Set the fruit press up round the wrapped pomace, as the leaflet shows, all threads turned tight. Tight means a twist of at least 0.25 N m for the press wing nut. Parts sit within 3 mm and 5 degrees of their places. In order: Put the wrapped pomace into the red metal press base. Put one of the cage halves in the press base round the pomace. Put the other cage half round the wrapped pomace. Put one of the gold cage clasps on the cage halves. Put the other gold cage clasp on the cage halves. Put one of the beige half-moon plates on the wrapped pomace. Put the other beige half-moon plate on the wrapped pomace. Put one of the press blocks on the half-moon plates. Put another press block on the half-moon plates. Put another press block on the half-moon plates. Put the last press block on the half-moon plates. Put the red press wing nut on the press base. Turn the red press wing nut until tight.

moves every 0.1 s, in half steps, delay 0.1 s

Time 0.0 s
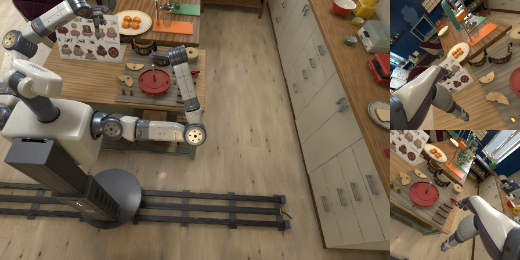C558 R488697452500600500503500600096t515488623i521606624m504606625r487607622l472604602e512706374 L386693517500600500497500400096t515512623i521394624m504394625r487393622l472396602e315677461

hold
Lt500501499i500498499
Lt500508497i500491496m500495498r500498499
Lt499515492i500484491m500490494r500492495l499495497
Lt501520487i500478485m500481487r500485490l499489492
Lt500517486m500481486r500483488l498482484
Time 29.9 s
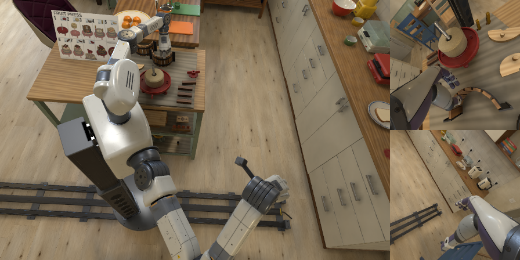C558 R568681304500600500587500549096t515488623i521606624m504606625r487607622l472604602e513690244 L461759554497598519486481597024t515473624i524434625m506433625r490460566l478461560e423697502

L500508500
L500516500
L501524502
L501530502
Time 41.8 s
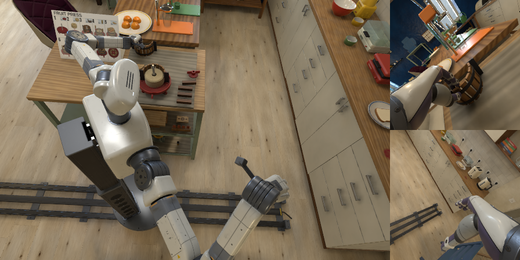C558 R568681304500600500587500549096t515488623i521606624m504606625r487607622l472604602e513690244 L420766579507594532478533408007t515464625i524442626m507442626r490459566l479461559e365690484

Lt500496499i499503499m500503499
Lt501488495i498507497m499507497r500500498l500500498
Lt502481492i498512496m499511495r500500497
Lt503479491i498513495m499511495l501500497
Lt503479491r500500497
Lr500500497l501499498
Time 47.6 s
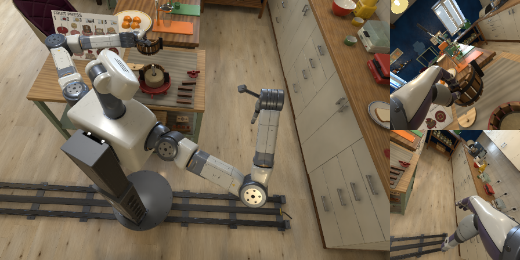C558 R574681397500600500541500591096t515488623i521606624m504606625r487607622l472604602e566690316 L426722532506594535490535407003t515462624i523444626m507444625r490457556l478459551e340690470

B500500580
B500501576
L502498499 B500501571
B500500565
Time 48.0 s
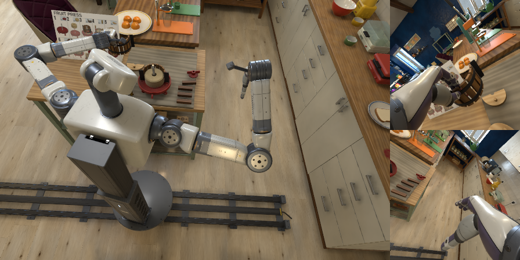C558 R563681425500600500523500597096t515488623i521606624m504606625r487607622l472604602e571690340 L392722528499594535508535407003t515462624i523444626m507444625r490457556l478459551e322690453

B500500558
B500500550
B500500541
B500500532
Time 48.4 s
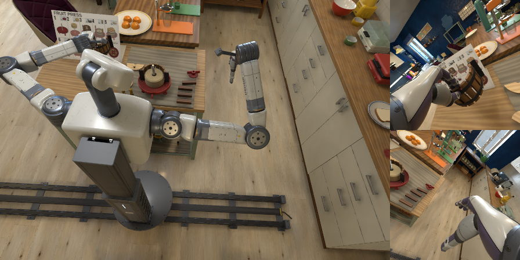C558 R550681447500600500505500600096t515488623i521606624m504606625r487607622l472604602e572690368 L364722519493594534524535410003t515462624i523444626m507444625r490457556l478459551e306690430

B500500522
B500500513
hold
hold
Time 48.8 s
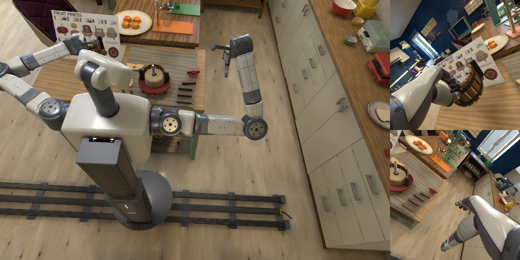C558 R546681452500600500501500600096t515488623i521606624m504606625r487607622l472604602e572690374 L357722516491594534528535411003t515462624i523444626m507444625r490457556l478459551e303690425

hold
hold
hold
L510496493500502500500
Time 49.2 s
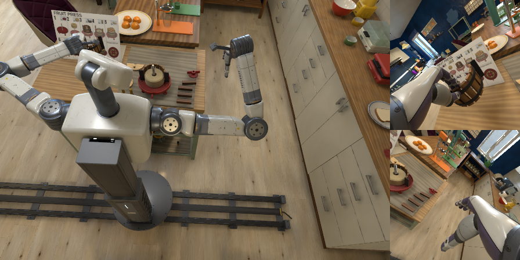C558 R546681452500600500501500600096t515488623i521606624m504606625r487607622l472604602e572690374 L357722516491594534528535411003t515462624i523444626m507444625r490457556l478459551e303690425

L527494486500506500500t504480492
L552492473502512499500
L573490458503516500500
L593490444503520500500
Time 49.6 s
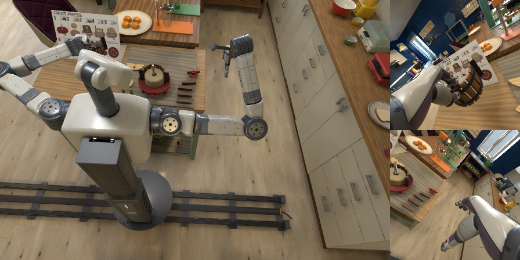C558 R546681452500600500501500600096t515488623i521606624m504606625r487607622l472604602e572690374 L366721511494593535522536409003t515462624i523444626m507444625r490457556l478459551e304690426

L604490436502522499500e526494533
L609490433500522500500e533490540
L608492431500522500500e542490546
L608496431500520500500e550498553
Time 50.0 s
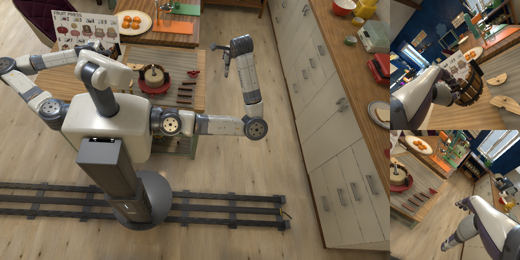C558 R546681452500600500501500600096t515488623i521606624m504606625r487607622l472604602e572690374 L385719500498593536510536407003t515462624i523444626m507444625r490457556l478459551e308690432

L608498431502520499500e556496556
L609500433502518499500e571496563
L609502433502518499500e582498565
L612508433499518498500e594500564
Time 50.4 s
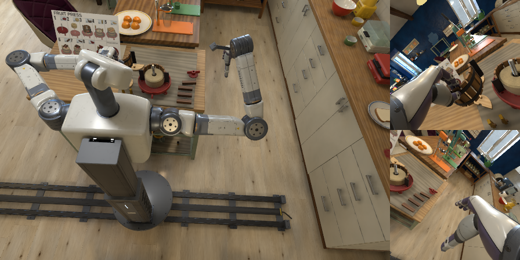C558 R546681452500600500501500600096t515488623i521606624m504606625r487607622l472604602e572690374 L409719486504593537496537407003t515462624i523444626m507444625r490457556l478459551e323689446

L614512437499516498500e604506564
L613520445500516500500e614508557
L610530455500514500500e614518547
L601546473502514499500e599524533
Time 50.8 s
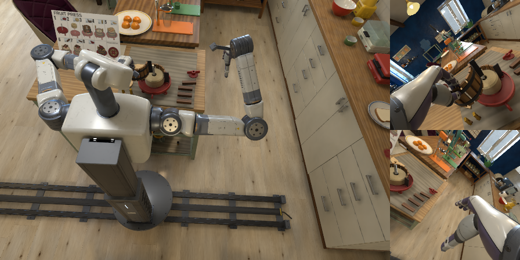C558 R546681452500600500501500600096t515488623i521606624m504606625r487607622l472604602e572690375 L432724475508593536486537408003t515462624i523444626m507444625r490457556l478459551e345691458

L587560492500512497500
L565570516502510499500
L542570532500508500500
L521562537
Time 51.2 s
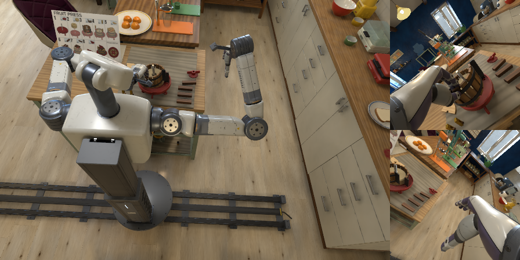C558 R546681452500600500501500600096t515488623i521606624m504606625r487607622l472604602e572690375 L447737477511593536480537409003t515462624i523444626m507444625r490457556l478459551e356698461

L506546530e495518496
L499530520
L498516511
hold
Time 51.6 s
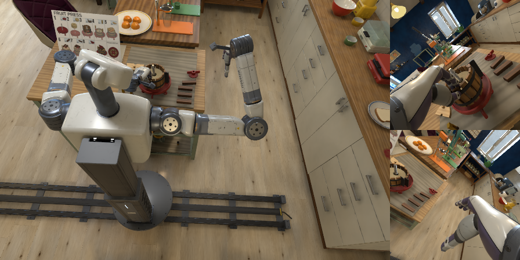C558 R546681452500600500501500600096t515488623i521606624m504606625r487607622l472604602e572690374 L448744481511593535479537409003t515462624i523444626m507444625r490457556l478459551e356701460

hold
L500498500
hold
hold
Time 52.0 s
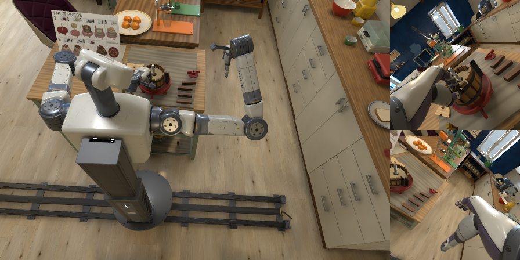C558 R546681452500600500501500600096t515488623i521606624m504606625r487607622l472604602e572690374 L448744481511593535480537409003t515462624i523444626m507444625r490457556l478459551e356702460

L500500503
L499502506
L501506512
L502508516502502499500
L501510522
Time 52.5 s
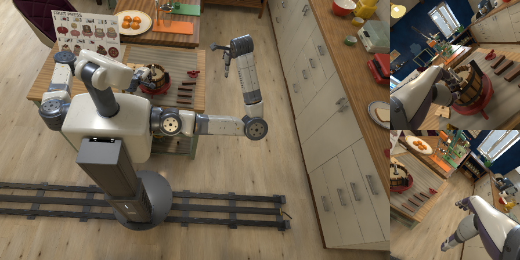C558 R546681452500600500501500600096t515488623i521606624m504606625r487607622l472604602e572690374 L448745483511593535479537409003t515462624i523444626m507444625r490457556l478459551e355702460

L499510523500502500500
L499510520
L502510516
L501510512
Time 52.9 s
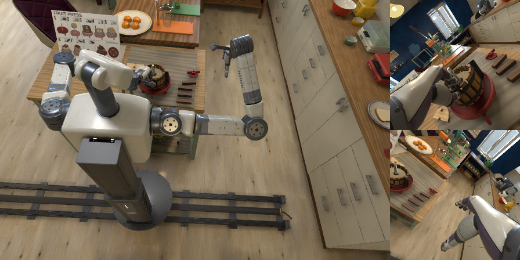C558 R546681452500600500501500600096t515488623i521606624m504606625r487607622l472604602e572690374 L448748487511593535478537410003t515462624i523444626m507444625r490457556l478459551e354703460

L501510509
L501510504
L500510500
L500510500
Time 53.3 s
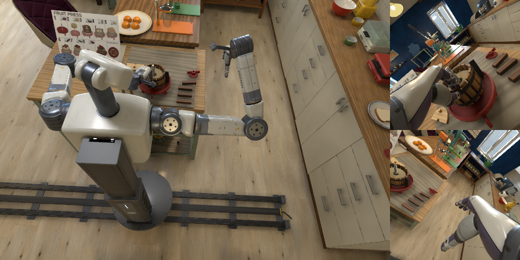C558 R546681452500600500501500600096t515488623i521606624m504606625r487607622l472604602e572690374 L448750489512593535478537410003t515462624i523444626m507444625r490457556l478459551e354705459

L500510500
L500508500e503498500
hold
Lt502480492i498512495
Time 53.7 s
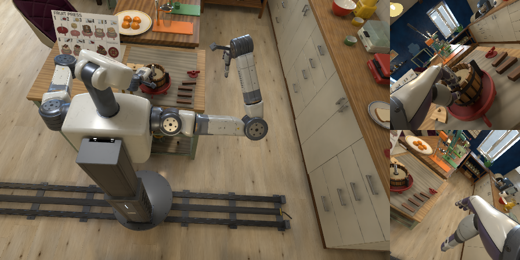C558 R546681452500600500501500600096t515488623i521606624m504606625r487607622l472604602e572690374 L448752489512593535478537410003t515462624i523444626m507444625r490457556l478459551e354705459

L499500498
hold
hold
L500500500501500502500
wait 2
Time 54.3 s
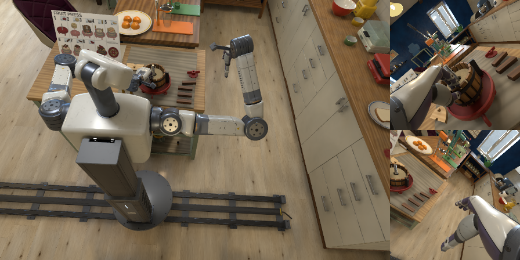C558 R546681452500600500501500600096t515488623i521606624m504606625r487607622l472604602e572690374 L448752489511593535478537410003t515462624i524444626m507444625r490457556l478459551e354705459

Lt501490497i498506498m499506497
Lt501500500i500501500m500501500
Lt500502500i500498500m500498500
L500502500t500504500i500496500m500496500
Lt500509499i501489499m500490499r500501502l500501501
Lt500511500i500490499r501503503l500501504
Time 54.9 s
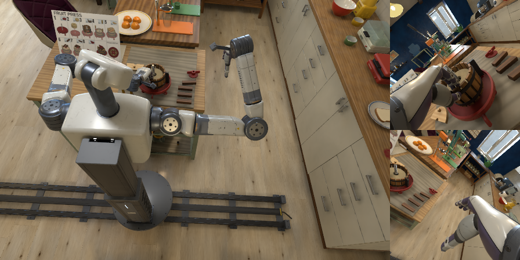C558 R546681452500600500501500600096t515488623i521606624m504606625r487607622l472604602e572690374 L448752489511593536478537410010t515466624i524441626m507441625r490457556l478459551e354705460

Lt500506500i500494500m500494500r500502506l500501503
Li499499500r500501504l501501505
Lr500500503
Lr500500502l500500503
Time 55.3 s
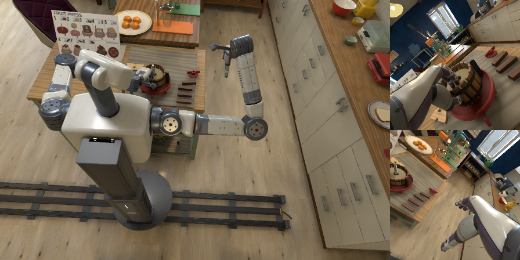C558 R546681452500600500501500600096t515488623i521606624m504606625r487607622l472604602e572690374 L448752489511593536478537410025t515473624i524433625m507433625r490460561l478460555e354705460

Lr500500502l500500502
L500498500r500500502
L500492500r500500502l501500501
L500484500r500500502l501500501
